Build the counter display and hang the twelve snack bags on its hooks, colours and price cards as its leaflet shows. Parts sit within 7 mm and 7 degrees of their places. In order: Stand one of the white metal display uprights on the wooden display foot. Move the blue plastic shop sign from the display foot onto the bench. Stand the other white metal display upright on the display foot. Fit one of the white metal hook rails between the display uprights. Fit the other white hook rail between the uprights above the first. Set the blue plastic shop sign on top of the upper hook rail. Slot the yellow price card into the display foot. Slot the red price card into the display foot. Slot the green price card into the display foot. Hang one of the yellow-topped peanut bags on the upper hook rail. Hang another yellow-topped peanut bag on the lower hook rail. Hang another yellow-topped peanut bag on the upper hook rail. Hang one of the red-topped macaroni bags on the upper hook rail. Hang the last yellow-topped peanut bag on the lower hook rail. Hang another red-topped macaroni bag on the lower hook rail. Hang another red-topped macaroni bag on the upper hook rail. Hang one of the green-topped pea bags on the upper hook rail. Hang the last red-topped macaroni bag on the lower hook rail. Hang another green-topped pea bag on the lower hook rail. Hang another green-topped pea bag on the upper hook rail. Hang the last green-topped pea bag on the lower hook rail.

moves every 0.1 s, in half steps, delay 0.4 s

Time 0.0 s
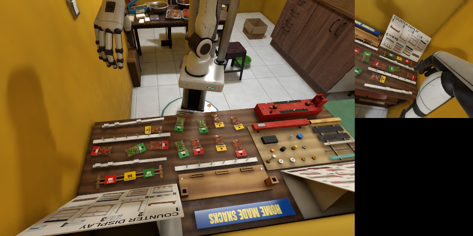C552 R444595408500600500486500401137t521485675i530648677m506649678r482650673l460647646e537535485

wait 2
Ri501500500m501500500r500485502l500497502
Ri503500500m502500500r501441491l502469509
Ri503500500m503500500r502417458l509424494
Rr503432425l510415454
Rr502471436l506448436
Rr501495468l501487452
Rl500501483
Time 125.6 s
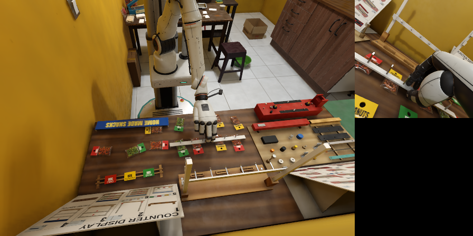C552 R541681356506590457511457410011t520551677i535582679m509584678r486561580l469560573e503547452

R501490489524500503500i500498501r500500503l501500502
R501490486521500502500r500500503l501500502
R502492487515500502500i501495501r500500503l501500502
R501494489513500502500r500499502l500500502
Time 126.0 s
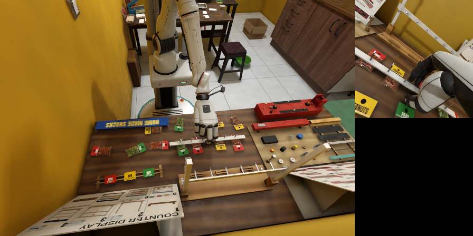C552 R541680358503597475513475404037t521539676i533598676m509596678r486558589l469556580e498543456

R498494489513500502500
R498494489513500502500l500499502
R500494492510498502500l501499501
R500494497506498500500
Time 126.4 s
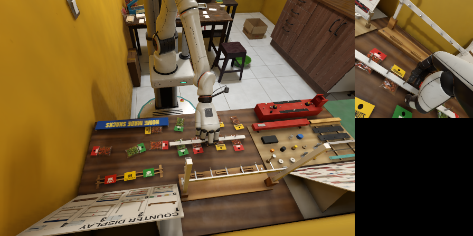C552 R542679356501599490513490401034t521539676i534594678m509594678r486558593l470556583e496543456

hold
hold
R499498501
R499500501
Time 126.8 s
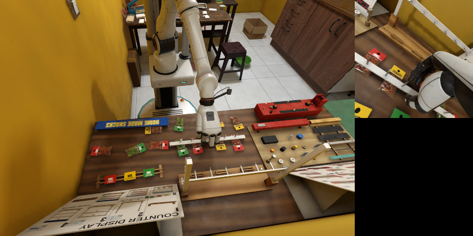C552 R542678353500600498514498401034t521539677i534593678m509594678r486557593l470555584e496544453

R497506503
R496512504
R496514504
R497510503501502499500
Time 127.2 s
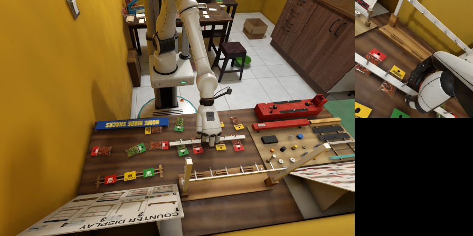C552 R542678353500600498514498401034t521539677i534593678m509594678r486557593l470555584e496544453

R497504503
R499500501500500500500
hold
hold
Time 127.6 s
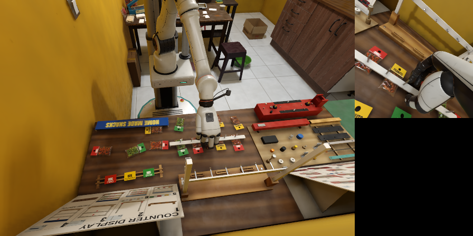C552 R541681354500600499514499401034t521539677i534593678m509594678r486557593l470555584e497545452

Rt500504500i500496500m500497500
Rt500505500i500495500m500496500
Ri500495500m500496500
Rt500504500i500495500m500496500
Rt500504500i500495500m500496500
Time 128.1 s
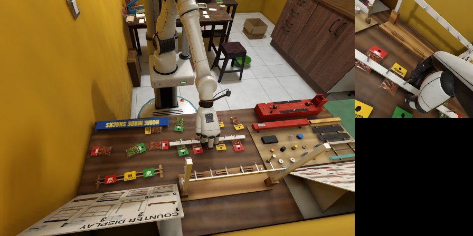C552 R541682354500600499513499401034t521539677i534593678m509594678r486557593l470555584e497545452

Rt500504500i500494500m500496500
Rt500504500i500500499m500496500
Rt500499500i499501499m500496500
Rt500501499i499498499m501500500
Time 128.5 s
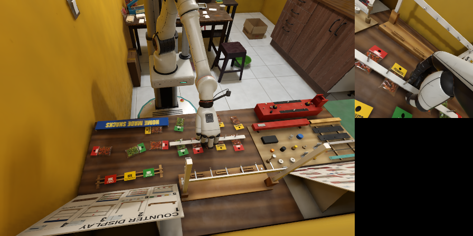C552 R541682354500600499513499401024t521543677i534588678m509590678r486557593l470555584e497545452

Rt501507498i499494499m500498499r500500499l500500499
Rt501513497i499492499m500496498r500500496l500500496
Rt501516496i499492498m499494497l501501496
R497496503i499492498r500500496l501501496
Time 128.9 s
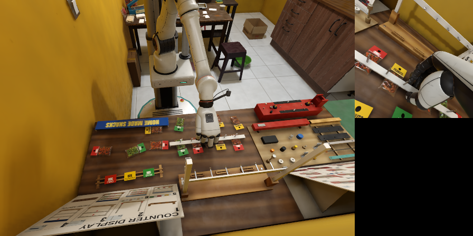C552 R541682354500600499513499401018t521546677i534586678m509585678r486557593l470555584e497545452

R499488501i499491497r500500496l501501496
R499480501m500494498r500500496
R499472501t502515496r500501496l500501497
R497464503r499501496l500501497
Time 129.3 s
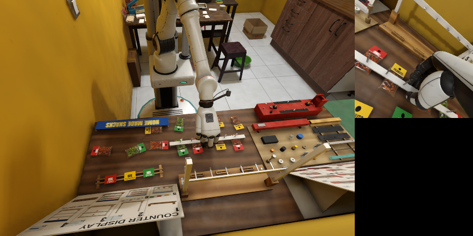C552 R541682354500600499513499401016t521548676i534584678m509585677r486557590l470556581e497545452

R499452501
R503442500499500501500r499501497l500501497
R516428494491498502500
R523418487484498506500t503515496r500502498l500501498
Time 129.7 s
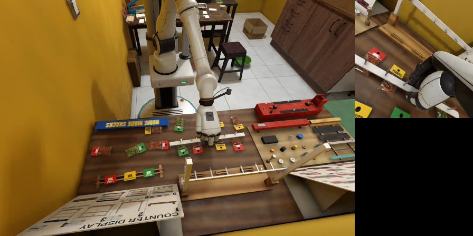C552 R541678354500600499513499401015t521548676i534583678m509585678r487557585l470557577e496544454

R516428485480502513500
R504440483477508516500
R491448478472514514500r499502499l500501500
R481450474471516513500
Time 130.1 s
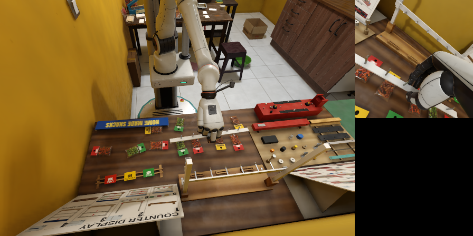C552 R543666353500600496514496401015t521548677i534583678m509585678r486558581l469558573e493541460

R479452471468516510500
R478450466467516508500
R480450467464514508500
R483448467463512507500
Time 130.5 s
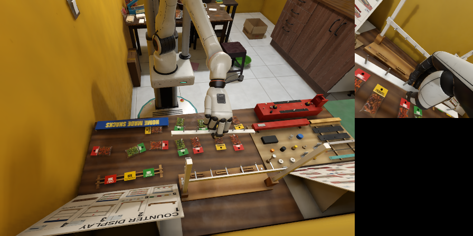C552 R544653349491598481511482402015t521548677i534583678m509585678r486559580l469559572e493539466

R487448465463508504500
R490446466462506502500
R494444470460504501500
R499444472460502498500
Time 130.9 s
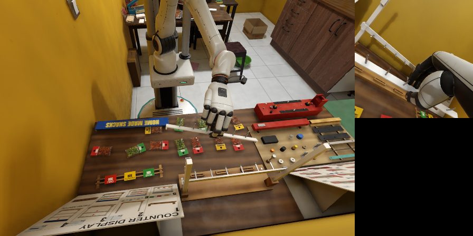C552 R540641341481590460500460409015t521548677i534583678m509585678r485561580l468560572e495540466

R503446473460500498500
R506448473462498500500
R511452476462494500500
R514454479462490497500
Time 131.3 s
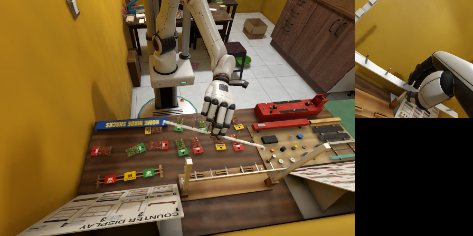C552 R537629332477575438496436423015t521547677i534583678m509584678r485561580l468560572e497541463

R518458481462488497500
R519464483465486497500
R522472483466484498500
R525478483466482498500
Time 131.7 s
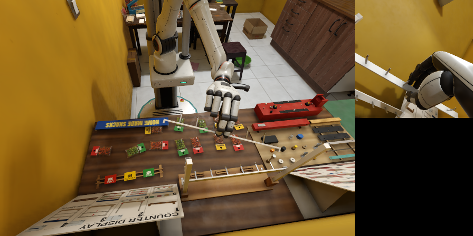C552 R540615324480552417495415448015t521547677i534583678m509584678r485561580l468560572e501543459

R525488483466478498500
R522500477469476499500
R519520464473478500500
R515530457479480500500
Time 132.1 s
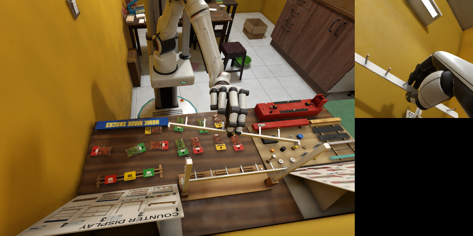C552 R545605319490529405497404472015t521547677i534583678m509584678r485561580l468560572e504547451

R508534455486486502500
R500526462493492501500
R498512480
R494500497499500499500
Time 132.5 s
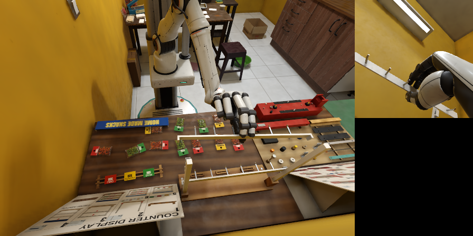C552 R552604313507507400499400493015t521547677i534583678m509584678r485561580l468560572e507556438

hold
hold
R502498490502502496500
R504498480502504493500
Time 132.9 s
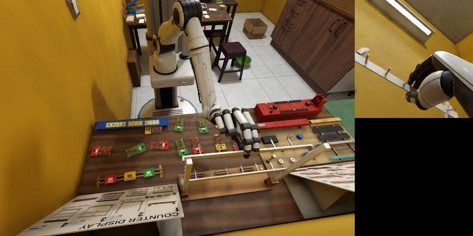C552 R554610306514500401500400500015t521547677i534583678m509584678r485561580l468560572e508565428

R502498482502504496500
R499498487501504499500
R495498494
R493498498
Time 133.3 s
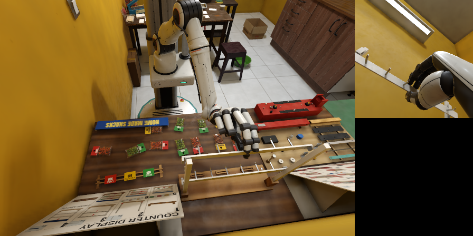C552 R554610305513500401499400500015t521547677i534583678m509584678r485561580l468560572e509566428

R493496495500496500500
R498498491500494500500
R497506494
R499514499
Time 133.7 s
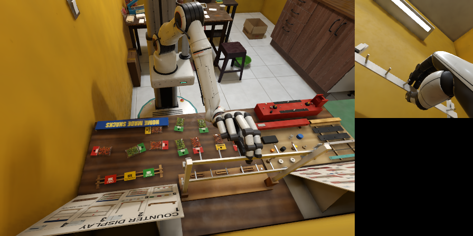C552 R555610301511501401497400499015t521547677i534583678m509584678r485561580l468560572e510568427

R499516501t504515495i498491497
R497516503
R498518504499498499500
R498516504
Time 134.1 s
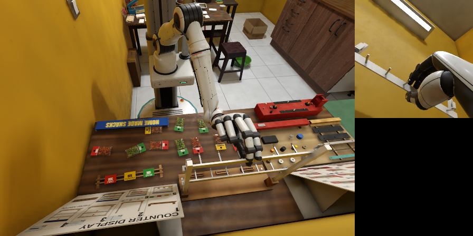C552 R555611299513501401497400499015t521547677i534583678m509584678r485561580l468560572e509569426

R497510503
hold
hold
hold
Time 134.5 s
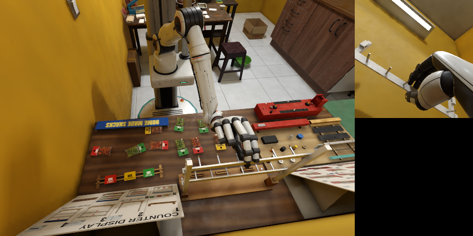C552 R555615300514501401497400499015t522547676i534583678m509584678r485561580l468560572e510571424

R499500501t501507499i499495499m500497499
Rt500499500i500499500m500499500
Ri500501500m500501500
Rt500498500i500501500m500501500
Rt500498500i500502500m500502500
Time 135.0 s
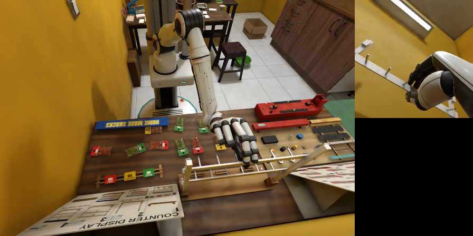C552 R555617300514500401496400499015t522548676i534583678m509584678r485561580l468560572e510572423

R497498503t500497500i500502500m500502500
Rt500492500i500511499m500509499r500499502l501497503
Rt500487500i499516499m500515499r501497509l500498504
Rt500484500i499518500m500517500r500499507l501497508
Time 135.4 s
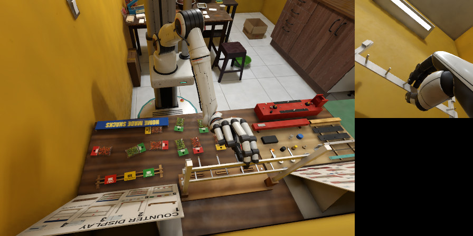C552 R555617300514500401496400499020t522546677i534586679m509587678r485561580l468560572e510573423

Rt500483500i500516500m500516500r500499504l501499505
Ri500510500m500511500r500500503
Rl501500502
Rm500502500r500500503l501500502
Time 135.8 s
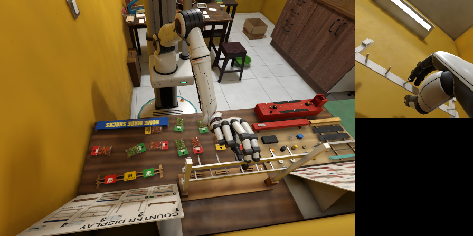C552 R555617300514500401496400499044t522535677i534599678m509599677r486558586l468557576e510572423

Rr500500503l500500502
Rl500500502
Rr500499502l500500502
Rr500499502
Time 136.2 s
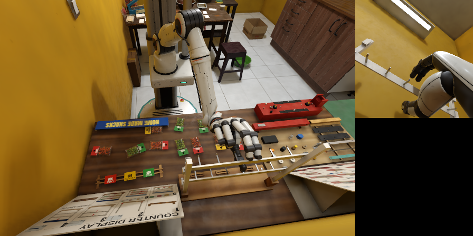C552 R555617300514500401496400499070t521521677i534612678m509613678r486558589l469556581e510572423

Rl501499501
R498498504
hold
R497498506
R495498510
R495496518
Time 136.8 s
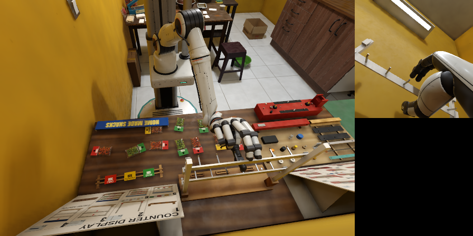C552 R555617300514500401496400499071t522520677i534612678m509613678r486557594l470556584e510572423

R496496531
R492498545
R489498559
R462498559507494499500
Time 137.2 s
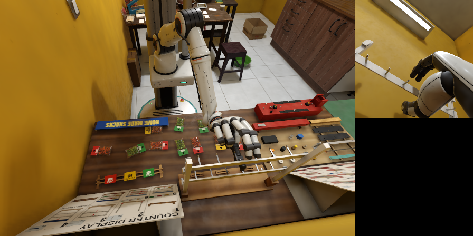C552 R554617301514500401496400499071t522520677i534612678m509613678r486557594l470555584e510572424

R423498543517480495500
R395502528524472491500
R393512516530468492500
R403522515534470493500
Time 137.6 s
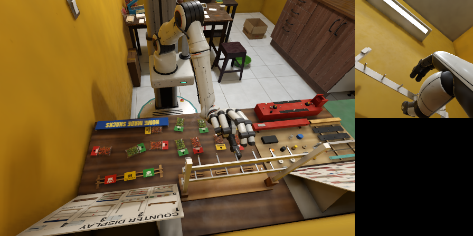C552 R553617312515501401497400498071t522520677i534612678m509613678r486557594l470555584e510567428

R409530518538474495500
R409536528541476498500
R412544537542480502500
R414552546544486506500
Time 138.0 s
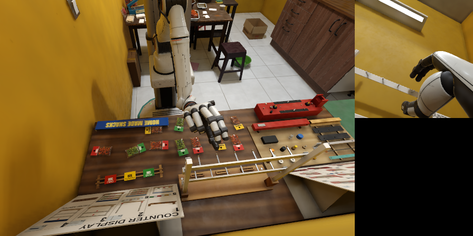C552 R533620317536519408494403478071t522520677i534612678m509613678r486557594l470555584e494555434

R417556551543488509500
R417556557543492512500
R418556558540496515500
R421554561538500515500
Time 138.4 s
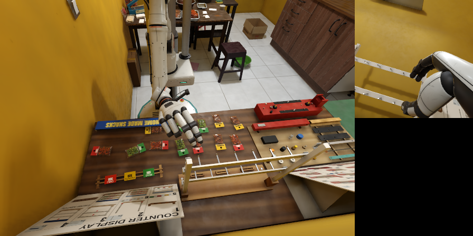C552 R514631324550544426500414449071t522520677i534612678m509613678r486557594l470555584e479548443

R421554561536502516500
R419550563533502519500
R419548563533504521500
R418544564531506523500
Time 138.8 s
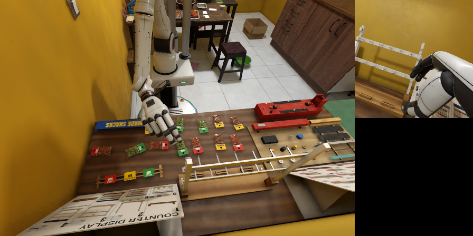C552 R496646337549569446510434425071t522520677i534612678m509613678r486557594l470555584e471543453

R418540564529508523500
R415538567529508523500
R413534565527510524500
R412528564524510527500
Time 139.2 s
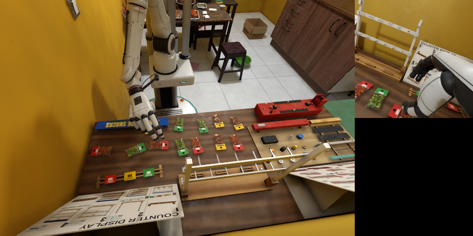C552 R477658351537585463515456412071t522520677i534612678m509613678r486557594l470555584e468540462

R412524567523510528500
R421518559521508526500
R434514546517508522500
R456508529512504516500
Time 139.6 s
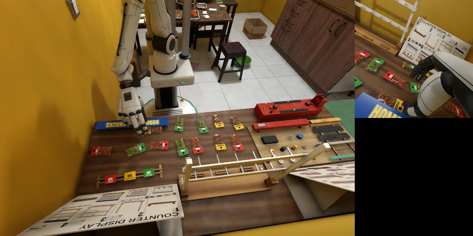C552 R459666364523595477514474405071t522520677i534612678m509613678r486557594l470555584e468538469

R484504512
hold
R504498499501500501500
hold
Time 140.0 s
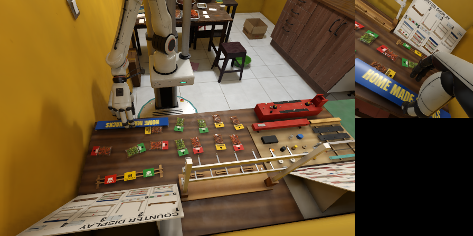C552 R438672379503600490509490401071t522520677i534612678m509613678r486557594l470555584e469537475

hold
R500500500
R500502500
R503518497
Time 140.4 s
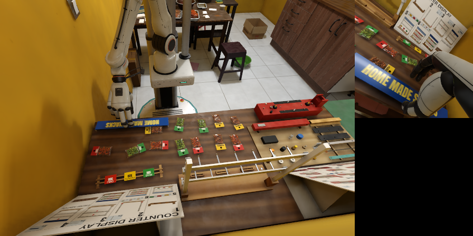C552 R437672380501600492509492401071t522520677i534612678m509613678r486557594l470555584e469536476

R504534496
R503540497500500503500
R501534499
R500524500
R499516501
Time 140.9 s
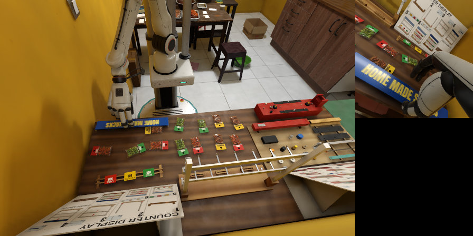C552 R438673379500600492510492401071t522520677i534612678m509613678r486557594l470555584e469537475

R499508501
R501502501
hold
hold
